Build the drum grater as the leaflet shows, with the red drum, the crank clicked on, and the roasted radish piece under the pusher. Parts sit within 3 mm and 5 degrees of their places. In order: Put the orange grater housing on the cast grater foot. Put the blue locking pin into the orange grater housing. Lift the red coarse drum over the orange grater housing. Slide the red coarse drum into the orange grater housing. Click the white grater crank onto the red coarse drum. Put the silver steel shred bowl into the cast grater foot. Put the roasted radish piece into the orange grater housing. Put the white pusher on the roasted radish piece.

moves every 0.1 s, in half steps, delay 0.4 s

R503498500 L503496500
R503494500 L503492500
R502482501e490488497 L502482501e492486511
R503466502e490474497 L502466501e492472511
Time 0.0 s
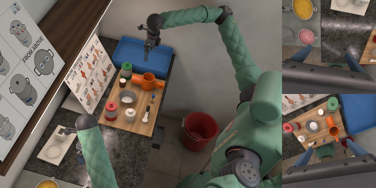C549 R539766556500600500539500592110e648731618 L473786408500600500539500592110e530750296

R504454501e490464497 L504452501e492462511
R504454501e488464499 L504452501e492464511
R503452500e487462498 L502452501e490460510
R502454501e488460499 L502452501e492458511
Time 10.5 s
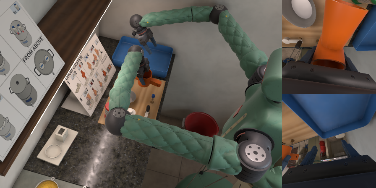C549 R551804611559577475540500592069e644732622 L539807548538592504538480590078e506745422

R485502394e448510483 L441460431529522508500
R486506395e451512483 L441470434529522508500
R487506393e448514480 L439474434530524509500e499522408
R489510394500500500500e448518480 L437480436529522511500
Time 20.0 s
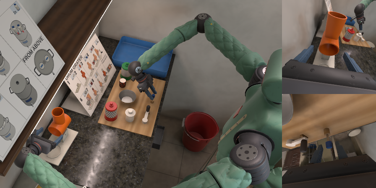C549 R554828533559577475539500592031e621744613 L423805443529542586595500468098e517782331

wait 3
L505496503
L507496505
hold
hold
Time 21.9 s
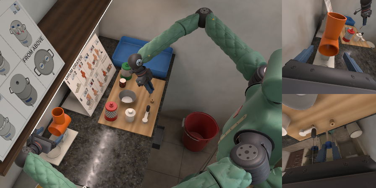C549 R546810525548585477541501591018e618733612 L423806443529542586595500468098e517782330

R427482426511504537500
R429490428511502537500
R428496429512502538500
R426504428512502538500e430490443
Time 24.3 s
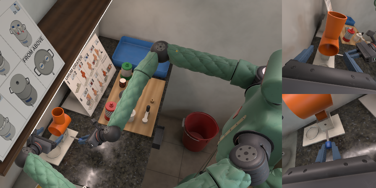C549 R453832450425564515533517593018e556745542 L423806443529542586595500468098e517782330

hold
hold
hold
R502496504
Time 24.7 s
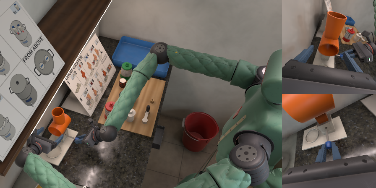C549 R450833451424563515532517593018e555746540 L423806443529542586595500468098e517782330

hold
R499496504
R495496504
R494496505
R492496504
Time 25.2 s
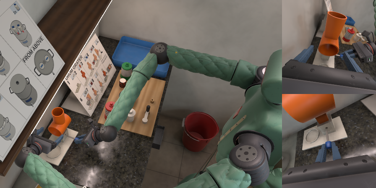C549 R450833451424563515532517593018e555746540 L423806443529542586595500468098e517782330

R491496506
R492496504
R494496505
R494496505
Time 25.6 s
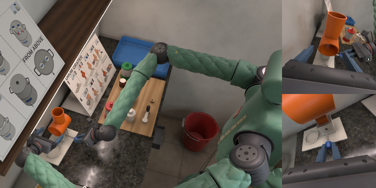C549 R448833452424563515532517593018e555746540 L423806443529542586595500468098e517782330

R492496504
R492496504
R492496504
R492496504
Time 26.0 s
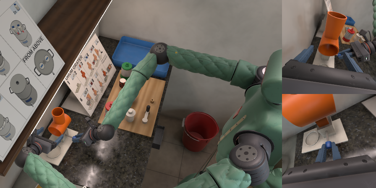C549 R446833453424563515532517593018e555746540 L423806443529542586595500468098e517782330

R492496504
R494496505
R493496507
R492496504
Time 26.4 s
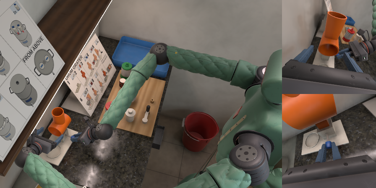C549 R444833453424563515532517593018e555746539 L423806443529542586595500468098e517782330

R492496504
R492496504
R492496504
R492496504
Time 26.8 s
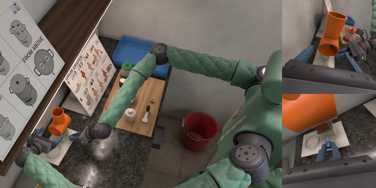C549 R442833454424563515532517593018e555746539 L423806443529542586595500468098e517782330

R494496505
R494496505
R493496503
R492496504
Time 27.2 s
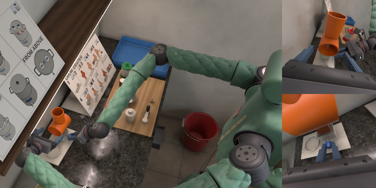C549 R440833455424563515532517593018e554747538 L423806443529542586595500468098e517782330

R492496504
R494496505
R496496502
R499496502
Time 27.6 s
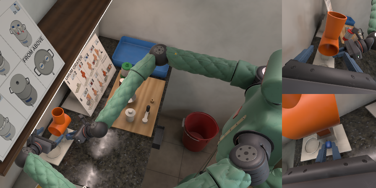C549 R437833456424563515532517593018e554747538 L423806443529542586595500468098e517782330

hold
hold
R502496501
hold
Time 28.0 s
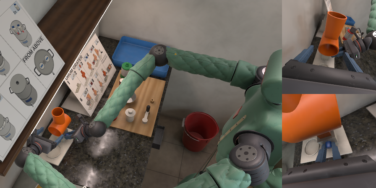C549 R436833456424564515532517593018e554747537 L423805443529542586595500468098e517782330

hold
hold
R504496501
hold
hold
R502496501
R502496501500500500522
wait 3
R504494501
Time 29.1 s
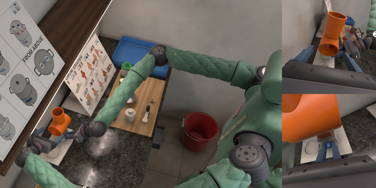C549 R436833456424563515532517593018e554747537 L423806443529542586595500468098e517782330

R511488498
R520480499
R536466501500498497500
R554454504497498493540 L504494501499500502512
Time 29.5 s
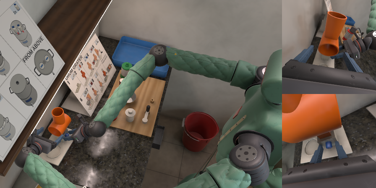C549 R436833456424564515532517593040e554747537 L423806443529542586595500468098e517782330

R564446516496500485540 L511486498498496506500
R571444528496500478540 L518476496496492512500
R573444542495500472540 L531462490496488519500
R575444550494500467523 L541452487496486527500
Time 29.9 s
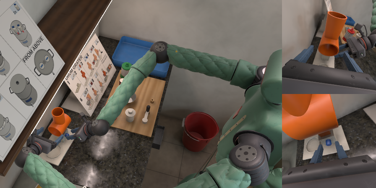C549 R441828456425565514532517593040e555744540 L423806443529542586595500468098e517782330

R574448558493500465500 L545448485494484530500
R573454564492500463500 L546450486493484534500
R571462570492500463500 L548456485492484536500e532470434
R567470572492500463500 L546464484493484534500e530466440
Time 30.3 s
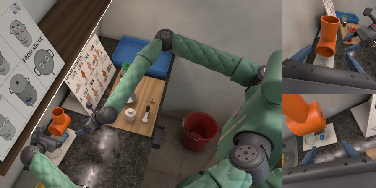C549 R455817463436576512534515593093e560733552 L428800442519547586596510474110e520781322

R564478572492500463500 L545468485491486533500
R563484574493500461500 L545472485491486533500
R564494575493500461500 L542476486491486533500
R562502571493500465500 L540478484491486533500
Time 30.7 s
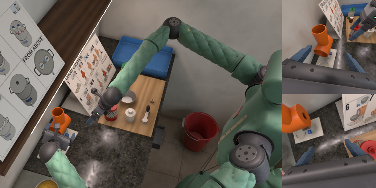C549 R470808476458590507537510592102e569723566 L437791439496554584593532484110e528774305

R557514565493500468500 L542482486490486535500
R548526554494500474500 L543484484490486535500
R530534534497500483500 L539488483490484535500
R516536516500500490500 L537492482490484535500
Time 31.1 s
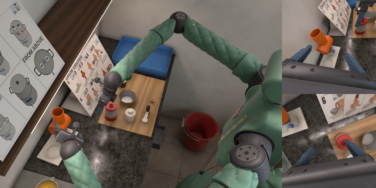C549 R483806491483599503539504592102e577722578 L446786435473556579584553491110e536766292

R508528506501500496500 L537496482490484535500
R504520501 L535496481490484535500
L534496483490482532500
R503500502 L534500483490480532500
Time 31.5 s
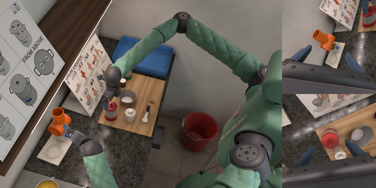C549 R491811501499600500539501592102e583726584 L454784432451551570569573495110e543761284

L531502480489480534500
L529504479490480532500
L528506478490478532500
L526510477491478530500
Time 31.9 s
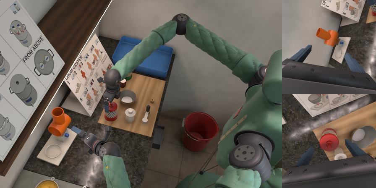C549 R491816501500600500539500592102e582729584 L461784428432542559550586496110e548763279

L523514477494478530500
L518514478496480527500
L505514486499484519500
L491510496499488512500
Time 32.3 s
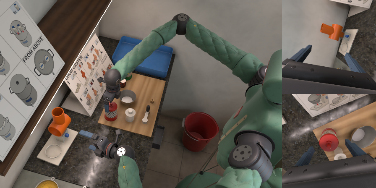C549 R491816501500600500539500592102e582729584 L468786422414527543527596495110e552769278

L485506504
L485502507
hold
L499496502
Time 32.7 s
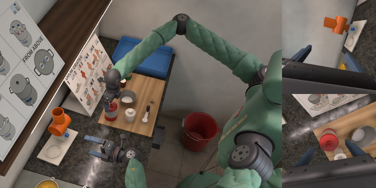C549 R491815501500600500539500592102e582729584 L469789419407515533514599495110e553775279

hold
hold
R502502501
R502508501
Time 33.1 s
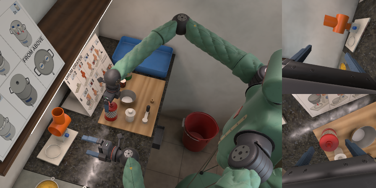C549 R491816501500600500539500592102e582729584 L466790420406514532513599495110e551778281

R502518501
R502526501e490518490
R503528500e490520490
R503524500e489518487
R504518501 Le492504504
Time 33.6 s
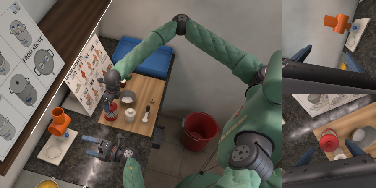C549 R491818501500600500539500592102e582730584 L466790420406514532513599495110e551778281

R502508501
R502498501
hold
hold
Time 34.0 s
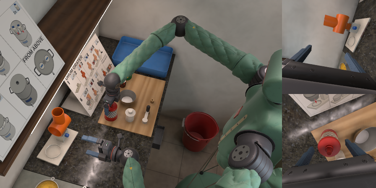C549 R491823501500600500539500592102e581732583 L466790420406514532513599495110e551778281

R502496501500500500460
R502496501500500500460
R503496500500500500460
R503498500500500500472
hold
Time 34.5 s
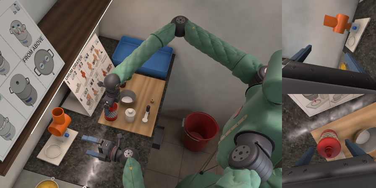C549 R491824501500600500539500592102e581732583 L466790420406514532513599495110e551777281

hold
hold
hold
R503488502
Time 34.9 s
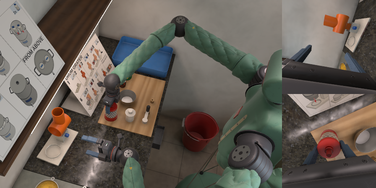C549 R491824501500600500539500592068e581732583 L466790420406514532513599495110e551777281

R502478501499500502500
R499462494496500502500
R496454488490500503500
R486452478483502507500
R479458468474502509500
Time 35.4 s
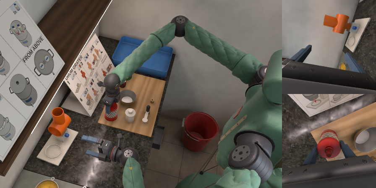C549 R491823501500600500539500592068e581732583 L466790420406514532513599495110e551777281

R474464460467502511500
R474470457465502512500
R474472457464502513500
R474474454462502512500
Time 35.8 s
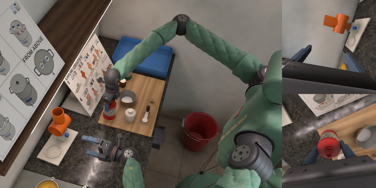C549 R489814497496599491540510591068e583730585 L466790420406514532513599495110e551777281

R472474456462502512500
R474476457465502512500
R473478459464502513500
R473480459462502512500
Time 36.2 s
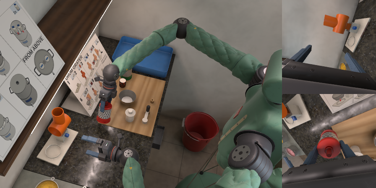C549 R482808487488592463539539584068e586740588 L466790420406514532513599495110e551777281

R473482459462502512500
R476482458463502511500e495574479
R474482457463502511500e495574477
R474480457462502512500
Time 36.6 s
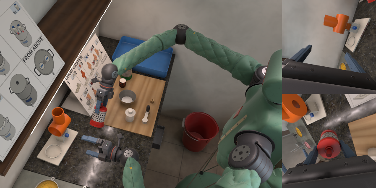C549 R476804479481580443536559572068e586749588 L466790420406514532513599495110e551777281

R475482455463502511500
R474482454463502511500
R472482453465502512500
R470480452462502512500
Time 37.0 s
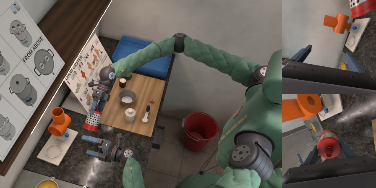C549 R470801470475561425532578553068e587763586 L466790420406514532513599495110e551776281

R470478449462502512500
R471480450463502511500
R472478446463502511500
R474480450466500510500
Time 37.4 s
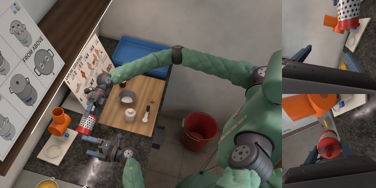C549 R464798460471537412526592530068e587780579 L466790420406514532513599495110e551777281

R481482462474500509500
R487486476484502506500
R495490489492502501500
hold
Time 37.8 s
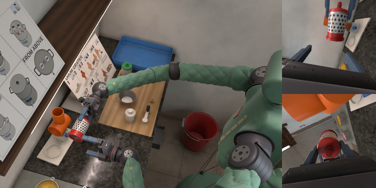C549 R458794449468511406519598505068e585800564 L466790420406514532513599495110e551777281

R503496502499500502500
hold
L503496500
hold
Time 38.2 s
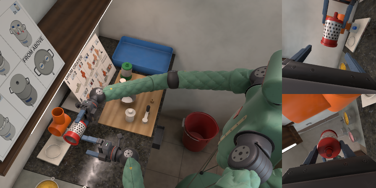C549 R455793444468500405517598494068e584809554 L466790420406514532513599495110e551777281

hold
R503494500
R503492500e491492491
hold
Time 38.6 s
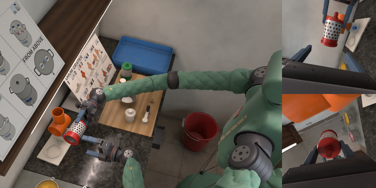C549 R455793444468500405516599494068e584809554 L466790420406514532513599495110e551777281

hold
hold
hold
L498496503
L491498506
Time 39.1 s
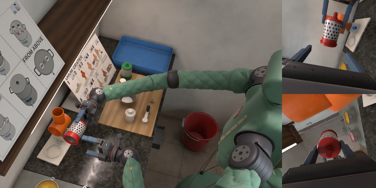C549 R455792444468500405516599494068e584808554 L466790420406514532513599495110e551776281

L480498508
L471498509
L464500513
L460502516502500501500
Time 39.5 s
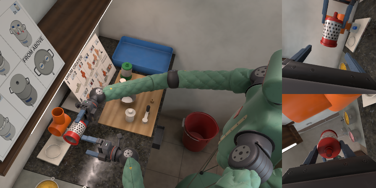C549 R455792444468500405516599494068e584808554 L465790420406514532513599495110e551777281

L458502517
L458502517
L461502517
L466500513
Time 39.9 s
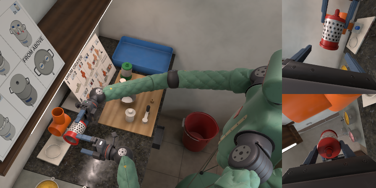C549 R455792444468500405516599494068e584808554 L457791423406514532513599495110e548780285

L477500508
L489498505
L498498503
hold
